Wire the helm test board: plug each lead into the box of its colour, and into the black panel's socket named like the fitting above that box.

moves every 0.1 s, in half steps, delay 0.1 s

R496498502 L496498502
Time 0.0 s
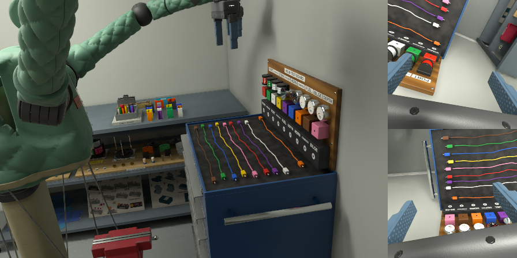C521 R524534501500600500472500596110e442473403 L547541643500600500472500596110e430506690

R496496502
R496496500
R494496496502502500500
R495496490502506500500
R493494486504508502500
R493494482504508502500
R491494478506510502500e500508494
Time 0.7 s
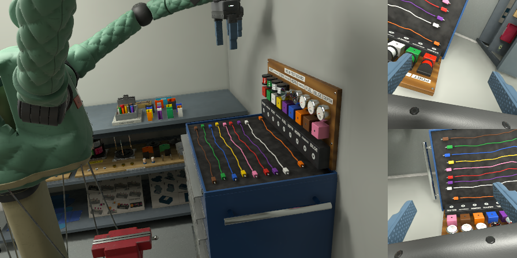C521 R524533497499600503477497597110e440475400 L547541643500600500472500596110e430505690

R489494473506512504500e496506492
R487494471508514504500e497510486
R488496467510516505500e497518480
R488496465510518505500e493520478
R486496461510518507500e493522478
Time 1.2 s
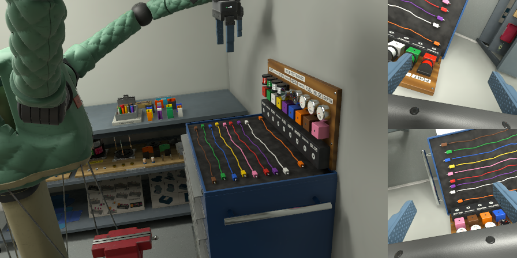C521 R522533490496599510489490599110e434480392 L547541643500600500472500596110e430506690

R484496461512518509500e491524476
R482500459513520511500e488530469
R480500459515522511500e488534467
R480502459515522511500e486536465
R478504459515522513500e486538467
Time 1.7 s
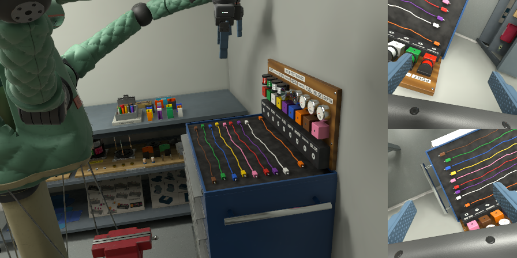C521 R518534478490596525510476597110e427489381 L547541643500600500472500596110e430506690

R476506461517524513500e486544465
R476508463519524515500e486550463
R476510465519522517500e490552465
R476514467521522519500e492558468
R476514471521520521500e492558470
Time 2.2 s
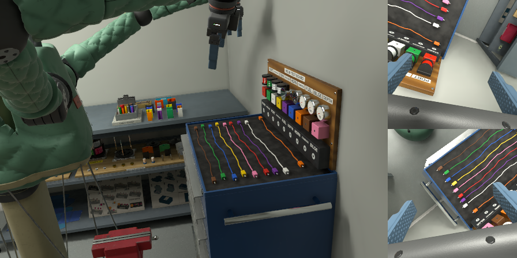C521 R514537469485590541531465588110e420505369 L547541643500600500472500596110e430506690

R475516477523520521500e492564470
R475516483523518523500
R475518487523518525500
R475518489523516527500e503574478
R474518495523514527500e503572482
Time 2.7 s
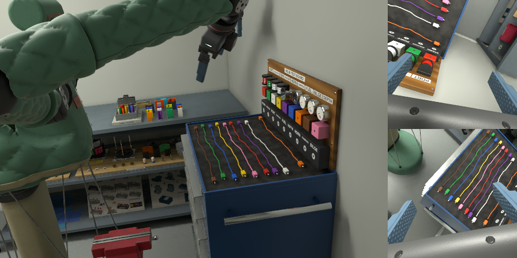C521 R508542463475573564556457571110e417528359 L547541643500600500472500596110e430506690

R474520499522510529500e505568486
R476524505522508531500e508556492
R480526509520506529500e512550497
R481532513515504527500e520562499
R485542515509502522500e532592500
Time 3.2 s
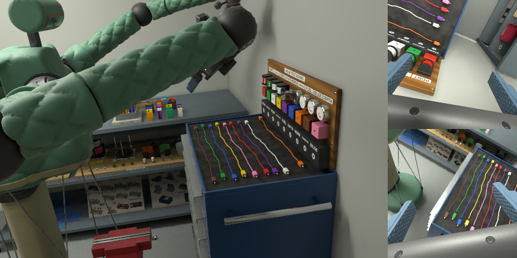C521 R504549465464552578571461559110e418545356 L547541643500600500472500596110e430506690

R493554518503502520500
R501564520497500514500
R509578524491498510500e567640522
R513584525484498503500
R517590527478498499500e564608531
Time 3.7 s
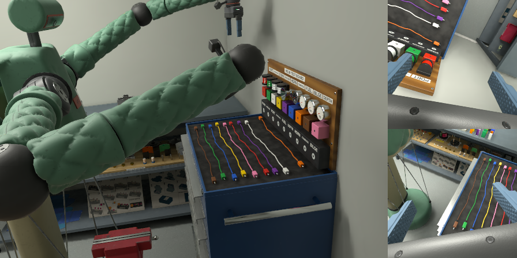C521 R506565469459549577575471559110e426565359 L547541643500600500472500596110e430506690

R521596527474498495500e560588533
R523594527470498490500e560570535
R524592529470498490500e558562535
R524590531470498490500e562556539
R526584531469498488500e566548544
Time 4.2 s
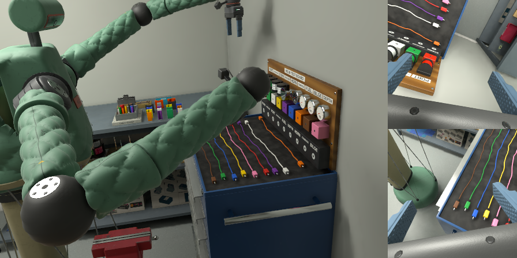C521 R512590477460568562573483566110e439579366 L547541644500600500472500596110e430506690

R528576534469496486500e566544546
R528570534471496484500e566536548
R528564536471496484500e564532547
R530558536469498482500e565524550
R530550538469498482500e565520552
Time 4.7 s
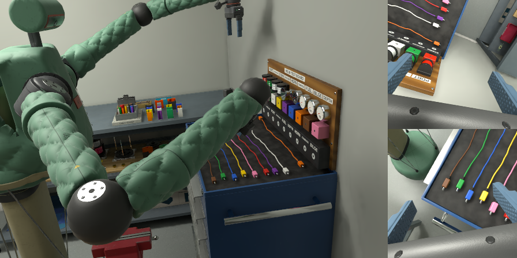C521 R521610485467586540569493572110e452585375 L547541643500600500472500596110e430506690

R532546538471496480500e565516554
R532536534471496480500e561506549
R532532534473496479500e559500549
R532524534473496477500e559500553
R532518534473496477500e557498553
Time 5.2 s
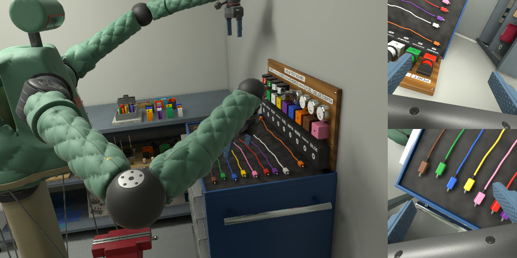C521 R530621494482597515566500575110e466586386 L547541643500600500472500596110e430506690

R532514532473498477500e554494549
R532508532475498477500e553490551
R531502528477498477500e549488551
R531498528479496477500e546486548
R529494526479496477500e544482546
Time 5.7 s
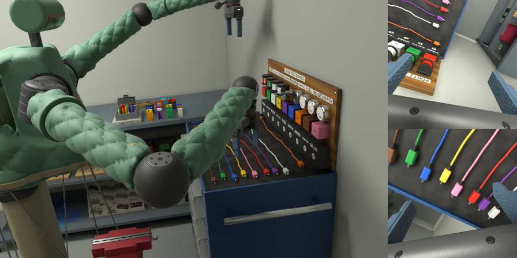C521 R539624502503600493565504576110e477581396 L547541644500600500472500596110e430505690

R529490526479498475500e542484546
R527486525481498477500e538484542
R527484523483496477500e536484544
R525484521485498479500e534480542
R523482521485498479500e532480540
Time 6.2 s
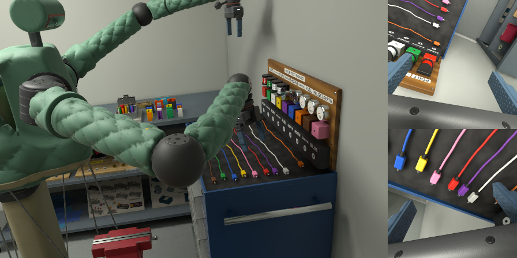C521 R547622508523594477564504577110e485575405 L547541643500600500472500596110e430505690

R519480519487498481500e528480536
R517480517487498481500e526482535
R517480517489498481500e524486535
R513482517491498483500e520488529
R511480513493498486500e518490529
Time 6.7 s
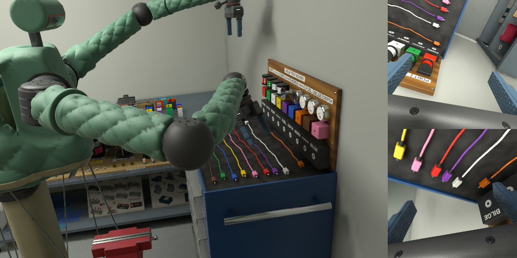C521 R553618513539586467563502578110e490570411 L547541643500600500472500596110e430505690

R509482511493498488500e517488525
R507484510493498490500e517488525
R506486508494498492500
R504488508496500494500
R502490506498500496500
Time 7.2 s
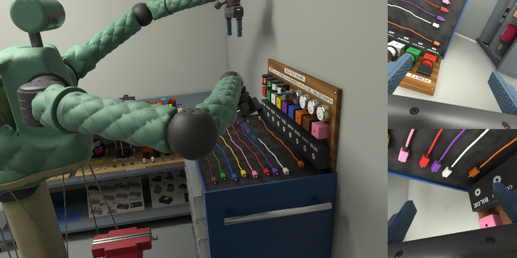C521 R555615515547580463562500579110e492567414 L547541643500600500472500596110e430506690

R500494504498500496500
hold
hold
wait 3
R496494502
R496492502
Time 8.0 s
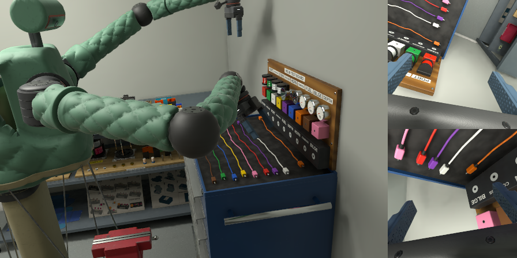C521 R556615515548579462562500578110e493566415 L547541643500600500472500596110e430506690

hold
R496496502
hold
hold
R498498502500502500500 L496502500500496496500
R502502500500506500460 L496510498503490490460
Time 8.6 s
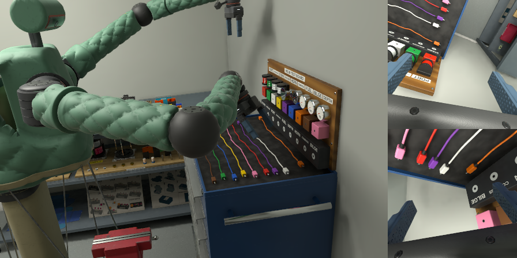C521 R556614515548579462563500578110e493566415 L547541643502600501470500595110e429506690

R508506500498512498460 L494524496505482484460
R514512499498518496460 L492540492507474480460
R520518497498520496460e518502535 L493556486509470476460e497510510
R528522495500520496500e520488535 L493568480511470477460e502508504
R534524492498520494500e520490537 L493574476513470477471
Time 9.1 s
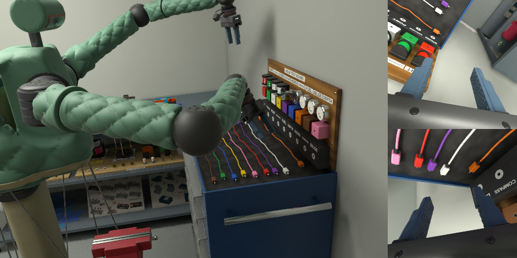C521 R561619514544577454573499568057e496566420 L547553640517598510451500587035e425506695

R536528492498520494500e520506539 L493580474515470479500
R538528492498520496500 L494582470515470479500
R540528492498520496500e522510545 L494582470517470479500
R540528494498520496500e523496549 L495580472517470479500
R538526494498520496500e523496551 L497578474519470481500
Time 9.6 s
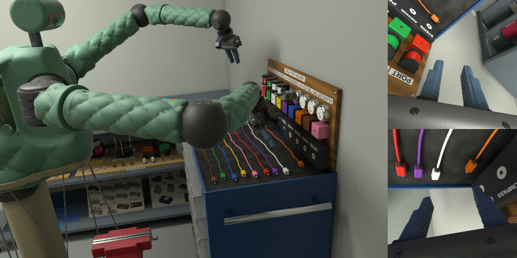C521 R572627512537575445585497553057e500566428 L546575632530590530429500571026e428507692

R536524496498520496500e520508547 L497578478519470483500
R532526496498520496500 L497580478521470485500
R528528497498520496500 L497582484521470485500
R522528499498520496500e517518549 L497582488523470485500
R514524501498518496500e519504551 L498574494521474487500
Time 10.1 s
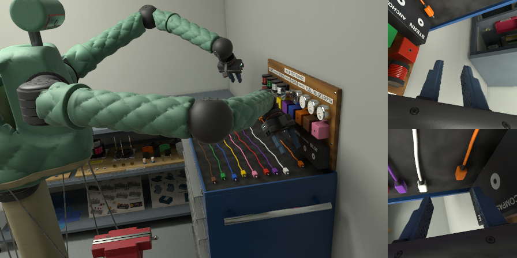C521 R581635511529573438593495537057e503568437 L546596627530578555413500549026e442510680

R508518502498514496500e516498545 L496568498517480491500e555540449
R504514502498510498500e512504537 L496550502510486495500e542536462
R500506502 L496528502e527528479
R498502502 L494516502
R496498500
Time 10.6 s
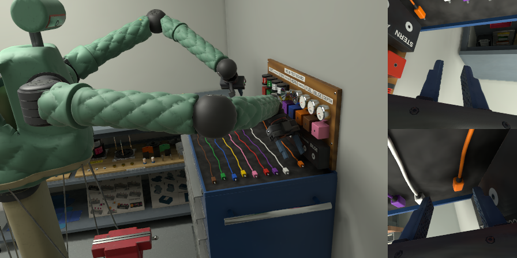C521 R582639511525572435595494530057e505567441 L546609627527572564408500539026e449515673

hold
hold
hold
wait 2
L496494502
hold
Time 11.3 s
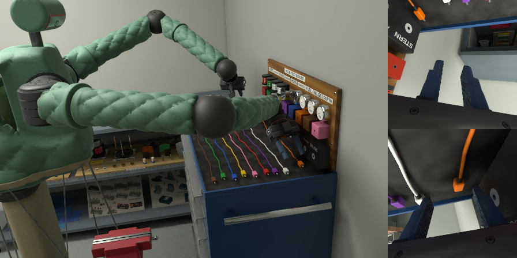C521 R582639511525572435595494530057e505567441 L546609627527572564408500539026e449515673

hold
L496496502
hold
hold
R498500500500498498500
R500506496500496498500
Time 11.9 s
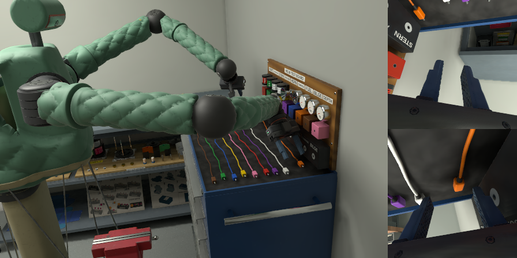C521 R582640511526572435595493530057e505567441 L546609627527572564408500539026e449515673

R503514490500496500500 L496498502
R503518486500496500500
R503520486
R501516488
R498508494
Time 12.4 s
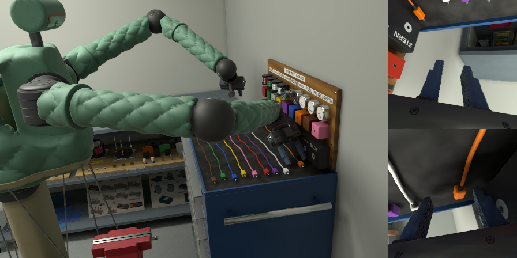C521 R584645507528572436594493533057e504569439 L546609627527572564408500539026e449515674

R498500498
hold
R498496502500500500460
R496496502500500500460
R496496502500500500460
R498496502500500500460
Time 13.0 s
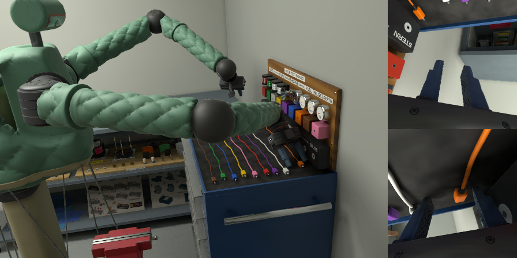C521 R584645507528572436594493533036e504569438 L546609627527572564408500539026e449515674

R498496502500500500474
hold
hold
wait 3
R496486500
R496474502
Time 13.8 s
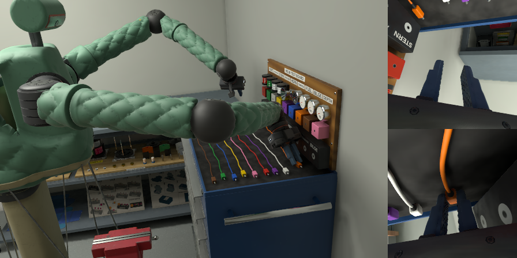C521 R584645507527572436594493533014e504569438 L546609627527572564408500539026e449515674

R490456501
R484446503500498500500
R472442505500496500500
R462446508500494500500
R447442513500490500500e498462494 Le513516491
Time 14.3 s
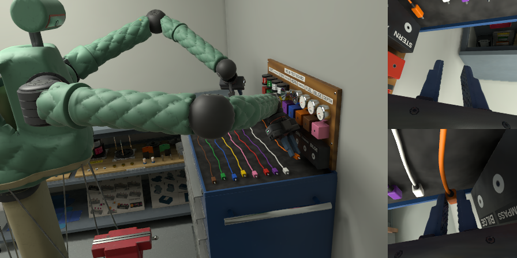C521 R579633508529572437593493536014e502563434 L546609627527572564408500539026e448515674

R437432517500488500500e498424498
R431428516500488500500e496410500
R429424516500488500500e492408500
R425424516500488500500e490420499
R425422516500488502500e488418503
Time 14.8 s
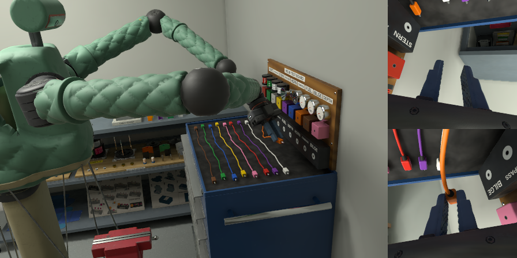C521 R564617511537572441589492545014e499540429 L546609627527572564408500539026e449515674

R425426514500488502500e486432499
R425422516500488500500e486442499
R425424516498488500500e484434503
R427424516498488502500e484434505
R429426516500488502500e484452501
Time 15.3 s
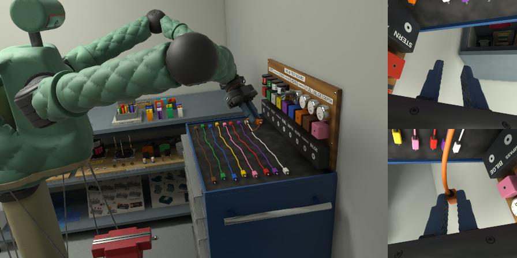C521 R545598515543571445583492555014e493521427 L546609627527572564408500539026e449515673

R435432515500490500500e484450503
R445442511500492500500e482440509
R455454510500492500500e485452509
R468468508
R480482505
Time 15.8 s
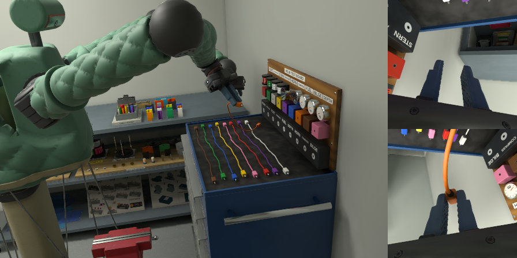C521 R531584518548572449578493563014e487509425 L546609627527572564408500539026e449515673

R492490504
hold
R496496502500498500500
hold
hold
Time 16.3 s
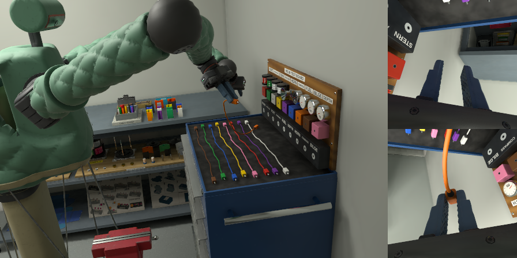C521 R530583518548572450577493563014e487509425 L546609627527572564408500539026e449515673

hold
R498496502
hold
hold
hold
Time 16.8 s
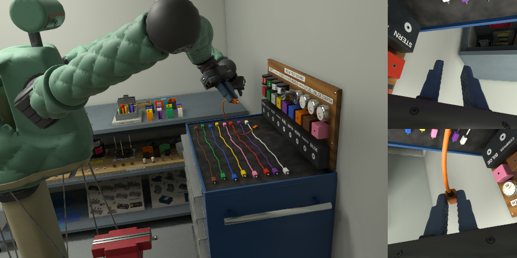C521 R530583518548572450577493563014e487509425 L546609627527572564408500539026e449515673

hold
hold
L502506492500504500500
L509516478500508500496
L520536457500512500500
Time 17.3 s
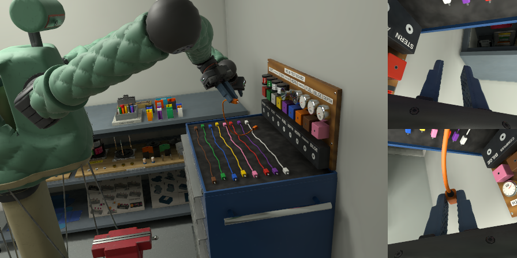C521 R530583518548572450577493563014e487509425 L548611624530572563410500543022e450517672

L529550439500514500500e549544448
L538560426500516500500e555550435
L540560424500516500500e554554433
L538562434498516498500e547558440
L531562448498516498500
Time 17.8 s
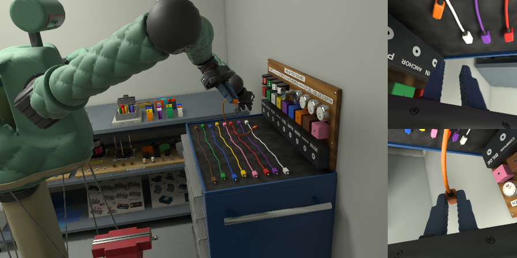C521 R530583518548572450577493563014e487509425 L558628606538572558416500555022e461526658

L520558471500514500500
L511554489500510500500
L504542498e515540485
L500526500
L498510500
